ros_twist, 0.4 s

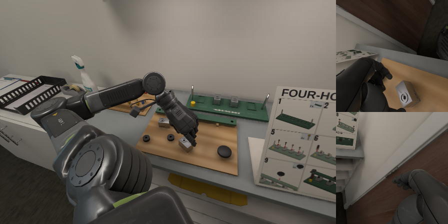R 346 -363 312, 0 0 -100, 100 0 0, 96, tips 15 -12 123, 21 106 124, 4 106 125, -13 107 122, -28 104 102. L 259 361 71, 26 5 -97, -17 99 0, 43, tips 15 -7 124, 15 -86 125, 6 -44 74, -10 -40 66, -21 -39 60. Base. Head 62 39. Camera 70 76 494, 31 69 -66, 88 -47 -7

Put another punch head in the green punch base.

right_twist: {linear: {x: 0.000, y: 0.000, z: 0.000}, angular: {x: 0.00, y: 0.00, z: 0.00}}
right_gripper: {position: 0.096}
right_thumb: {thumb_x: 0.000, thumb_y: 0.000, thumb_z: 0.000}
right_index: {index_x: 0.000, index_y: 0.000, index_z: 0.000}
right_middle: {middle_x: 0.000, middle_y: 0.000, middle_z: 0.000}
right_ring: {ring_x: 0.000, ring_y: 0.000, ring_z: 0.000}
right_little: {little_x: 0.000, little_y: 0.000, little_z: 0.000}
left_twist: {linear: {x: 0.001, y: 0.001, z: -0.027}, angular: {x: 0.00, y: 0.00, z: 0.00}}
left_gripper: {position: 0.043}
left_thumb: {thumb_x: 0.000, thumb_y: 0.000, thumb_z: 0.000}
left_index: {index_x: 0.000, index_y: 0.000, index_z: 0.000}
left_middle: {middle_x: 0.000, middle_y: 0.000, middle_z: 0.000}
left_ring: {ring_x: 0.000, ring_y: 0.000, ring_z: 0.000}
left_little: {little_x: 0.000, little_y: 0.000, little_z: 0.000}
cmd_vel: {linear: {x: 0.000, y: 0.000}, angular: {z: 0.000}}
head: {pan: 0.00, tilt: 0.00}
